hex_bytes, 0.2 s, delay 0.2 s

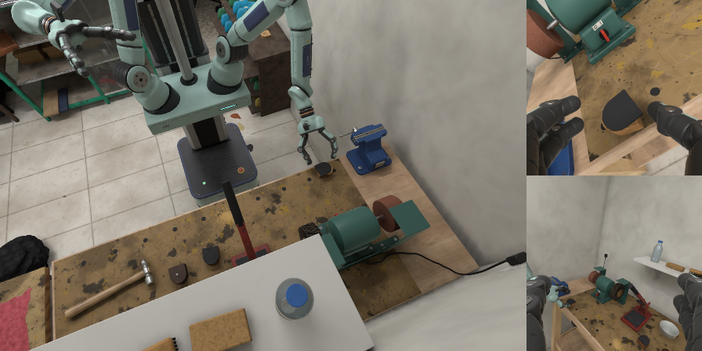R -462 510 683, 88 7 -47, -46 -13 -88, 152, tips 0 -92 177, 15 90 178, -15 90 178. L 213 1000 625, 31 58 -76, -89 45 -2, 82, tips 0 53 177, 15 -52 179, -15 -51 179. Camera 1081, -3 88 47, 100 3 0

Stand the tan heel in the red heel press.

8008008008008008000008008008008008008008008008007C77CF85976087A661577800800800800800800800800800
